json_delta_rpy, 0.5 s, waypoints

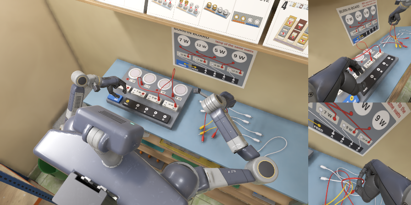R 555 -212 182, 9 -1 -100, 96 -27 9, 0, tips 18 38 106, 19 51 108, 7 45 63, -10 43 56, -22 42 51. L 408 289 182, 0 -35 -94, -92 36 -14, 25, tips 15 -27 124, 24 -66 125, 7 -67 125, -10 -40 66, -21 -39 59. Base. Camera -107 -304 1202, 44 33 -83, 48 -87 -9

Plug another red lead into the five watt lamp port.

{"right": {"position": {"x": -12.3, "y": 27.0, "z": 156.2}, "rotation": {"roll": -5.5, "pitch": -20.4, "yaw": 40.6}, "grip": 0.01, "thumb": {"thumb_x": 0.6, "thumb_y": 6.8, "thumb_z": -3.6}, "index": {"index_x": 1.9, "index_y": -7.3, "index_z": -4.6}, "middle": {"middle_x": 0.0, "middle_y": 0.1, "middle_z": 0.0}, "ring": {"ring_x": 0.1, "ring_y": -0.3, "ring_z": 0.0}, "little": {"little_x": 0.7, "little_y": -0.8, "little_z": 0.5}}, "left": {"position": {"x": -3.9, "y": -159.3, "z": 1.4}, "rotation": {"roll": -3.1, "pitch": 5.0, "yaw": -0.6}, "index": {"index_x": 0.0, "index_y": -0.9, "index_z": 0.0}, "middle": {"middle_x": -0.4, "middle_y": -0.6, "middle_z": -0.1}, "ring": {"ring_x": -0.1, "ring_y": -0.5, "ring_z": -0.7}, "little": {"little_x": 0.2, "little_y": 0.0, "little_z": 0.0}}, "base": {"forward": 0.0, "left": 0.2, "turn_left": 0.0}}
